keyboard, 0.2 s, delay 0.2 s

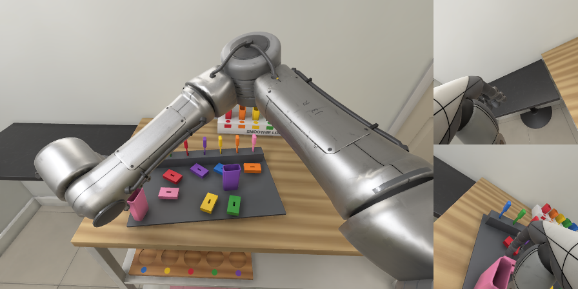R -217 440 340, 0 100 0, 24 0 97, 45, tips 12 9 134, 16 94 135, 7 47 80, -11 43 71. L -492 222 285, 0 100 0, 31 0 -95, 104, tips 9 10 133, 25 -112 135, 7 -113 135, -11 -113 131. Base. Head -18 39. Camera 1349, 0 63 77, 100 0 0

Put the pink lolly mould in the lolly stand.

R> f3 x29 thumb 0 4 0 index 0 -7 0
